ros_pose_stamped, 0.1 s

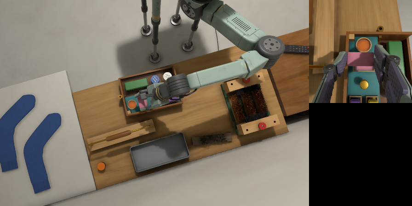R 542 -364 930, -6 -56 -83, -99 11 0, 49. Base. Camera 664 -353 1923, -10 4 -99, 34 94 0
pose: {position: {x: 0.5422, y: -0.3644, z: 0.9297}, orientation: {x: 0.636, y: -0.713, z: 0.199, w: 0.219}}
gripper: {position: 0.0488}
base: {forward: 0.0000, left: 0.0000, turn_left: 0.000}

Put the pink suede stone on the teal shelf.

pose: {position: {x: 0.5339, y: -0.3550, z: 0.9197}, orientation: {x: 0.635, y: -0.714, z: 0.194, w: 0.220}}
gripper: {position: 0.0401}
base: {forward: -0.0001, left: 0.0000, turn_left: 0.000}
